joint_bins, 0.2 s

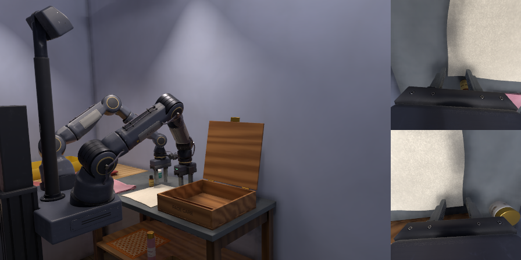R joints 2 57 13 80 -41 53 -55, 559 -138 34, 0 0 -100, 100 -4 0, 48. L joints -17 63 -6 73 -19 52 -65, 567 60 35, 0 0 -100, -100 4 0, 48. Torso joints 506. Base. Camera -479 -1206 494, 72 69 -12, 69 -72 -3

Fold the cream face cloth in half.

132 132 133 126 122 129 130 112 129 131 128 128 128 125 128 112 128 128 128 128
